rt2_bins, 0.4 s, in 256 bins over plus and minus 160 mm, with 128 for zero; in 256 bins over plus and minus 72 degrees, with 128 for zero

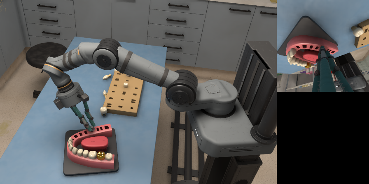R 557 -80 926, -40 22 -89, -7 -98 -21, 18. Base. Camera 505 818 1869, -13 -76 -64, -99 12 5

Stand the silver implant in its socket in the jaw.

0 128 128 127 128 128 128 190 128 128 128
